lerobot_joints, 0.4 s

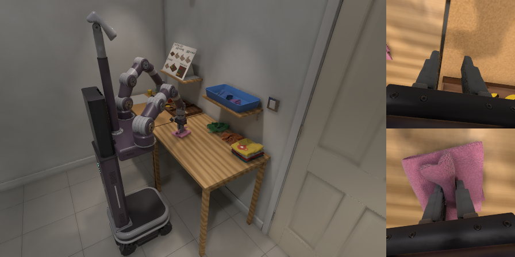R joints -35 64 0 77 0 38 18, 470 100 36, 0 1 -100, -29 96 1, 21. L joints 24 25 21 97 0 37 -25, 422 350 151, 0 0 -100, 0 100 0, 39. Torso joints 679. Base. Camera -288 -1237 951, 48 72 -50, 84 -54 2
{"right_j1.pos": -35.1, "right_j2.pos": 63.8, "right_j3.pos": 0.5, "right_j4.pos": 76.9, "right_j5.pos": 0.5, "right_j6.pos": 38.2, "right_j7.pos": 18.0, "right_grip.pos": 22, "left_j1.pos": 24.0, "left_j2.pos": 24.6, "left_j3.pos": 21.4, "left_j4.pos": 97.1, "left_j5.pos": 0.3, "left_j6.pos": 36.9, "left_j7.pos": -24.5, "left_grip.pos": 41, "t1.pos": 678.6, "forward.pos": 0.0, "left.pos": 0.0, "turn_left.pos": 0.0}

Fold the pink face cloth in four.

{"right_j1.pos": -35.9, "right_j2.pos": 64.3, "right_j3.pos": 0.4, "right_j4.pos": 76.3, "right_j5.pos": 0.6, "right_j6.pos": 38.2, "right_j7.pos": 18.8, "right_grip.pos": 28, "left_j1.pos": 24.0, "left_j2.pos": 24.6, "left_j3.pos": 21.4, "left_j4.pos": 97.1, "left_j5.pos": 0.3, "left_j6.pos": 36.9, "left_j7.pos": -24.5, "left_grip.pos": 41, "t1.pos": 678.6, "forward.pos": 0.0, "left.pos": 0.0, "turn_left.pos": 0.0}
